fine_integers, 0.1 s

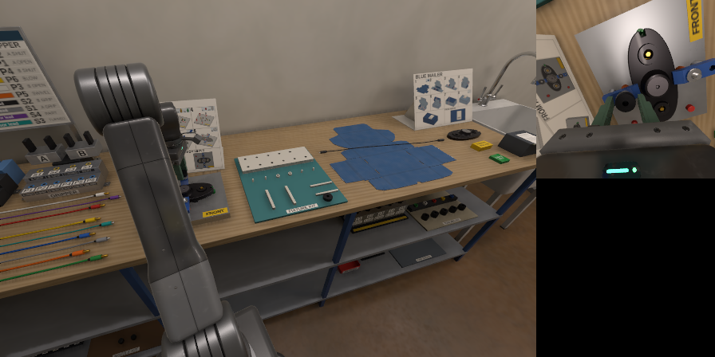R 659 -58 97, 0 0 -100, -91 42 0, 43. Camera -91 -38 627, 69 -35 -63, -45 -89 0
65869,-5797,9671,16943,-26413,-4,4267

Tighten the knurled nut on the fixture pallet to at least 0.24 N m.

65831,-5850,9597,23289,-21024,-2,4267
